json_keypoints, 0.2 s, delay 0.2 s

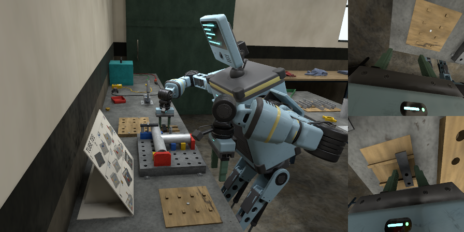R 348 -396 28, 0 0 -100, 99 -12 0, 42. L 390 467 215, 0 0 -100, -11 -99 0, 69. Base. Camera 742 1139 649, -27 -91 -33, -96 27 4
{"right": {"points": [347.6, -396.6, 148.4, 316.7, -392.3, 28.4, 378.7, -399.8, 28.4]}, "left": {"points": [390.4, 466.7, 335.2, 385.2, 422.3, 215.2, 395.1, 510.9, 215.2]}, "base": [0.0, 0.0, 0.000]}

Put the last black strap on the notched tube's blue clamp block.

{"right": {"points": [347.8, -396.4, 148.6, 337.9, -394.7, 28.6, 357.8, -397.1, 28.6]}, "left": {"points": [390.3, 466.7, 335.2, 385.1, 422.3, 215.2, 395.1, 510.9, 215.2]}, "base": [-0.1, -0.1, 0.000]}
